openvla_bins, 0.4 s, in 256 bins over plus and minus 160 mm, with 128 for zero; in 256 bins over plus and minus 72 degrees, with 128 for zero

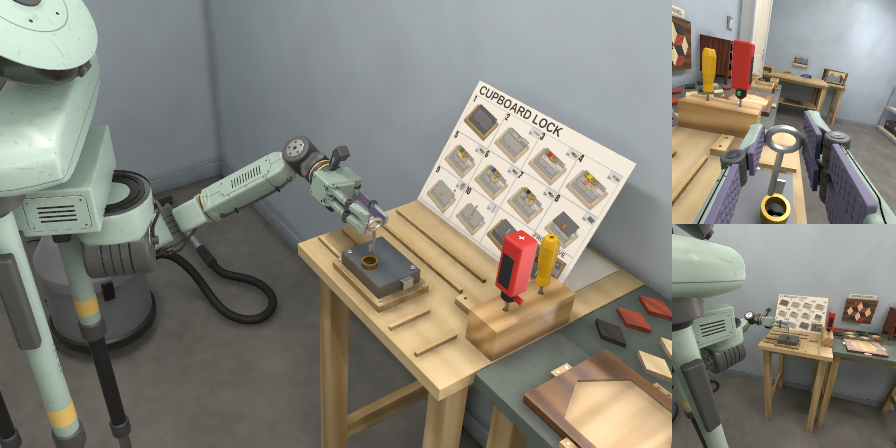R 65 -12 1370, 54 52 -65, -82 16 -55, 35. Base. Camera 932, 0 -82 -58

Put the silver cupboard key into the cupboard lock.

125 135 133 123 126 128 50 128 128 128
